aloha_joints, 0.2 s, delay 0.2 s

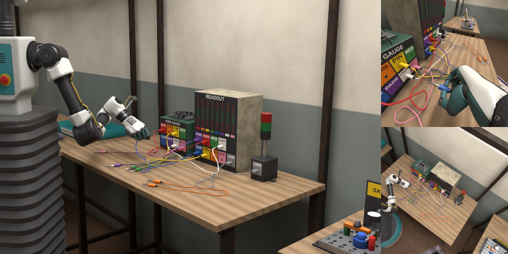R joints -8 24 108 -22 -108 139, 308 -488 942, 36 -33 -87, -67 -74 0, 2, tips 18 34 106, 19 58 107, 6 46 63, -10 43 56, -22 42 51. Torso joints 457. Base. Camera -1657 -974 1435, 97 13 -21, 14 -99 0
[-0.142, 0.424, 1.884, -0.384, -1.878, 2.418, 0.02, 0.018, 0.034, 0.106, 0.019, 0.058, 0.107, 0.006, 0.046, 0.063, -0.010, 0.043, 0.056, -0.022, 0.042, 0.051, 0.457, 0.000, 0.000, 0.000]

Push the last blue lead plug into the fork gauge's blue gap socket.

[0.104, 0.223, 1.547, -0.581, -1.738, 2.371, 0.00, 0.020, 0.041, 0.104, 0.020, 0.050, 0.102, 0.006, 0.046, 0.063, -0.010, 0.044, 0.055, -0.022, 0.042, 0.051, 0.457, 0.000, 0.000, 0.000]
